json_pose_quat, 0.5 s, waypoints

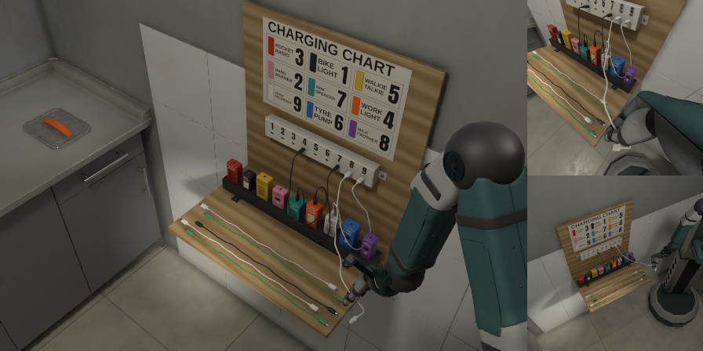R 104 -391 983, 52 -9 -85, -68 -65 -35, 0, tips 14 40 125, 17 49 125, 6 45 63. Base. Camera 510 200 1989, -24 -70 -67, -94 33 0
{"arm": {"position": [0.104, -0.391, 0.983], "rotation": [0.074, -0.867, 0.414, -0.266], "gripper": 0.000, "thumb": [0.014, 0.040, 0.125], "index": [0.017, 0.049, 0.125], "middle": [0.006, 0.045, 0.063]}, "base": [0.000, 0.000, 0.000]}

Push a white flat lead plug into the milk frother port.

{"arm": {"position": [0.174, -0.403, 0.979], "rotation": [0.073, -0.896, 0.339, -0.278], "thumb": [0.016, 0.055, 0.120], "index": [0.020, 0.035, 0.119]}}
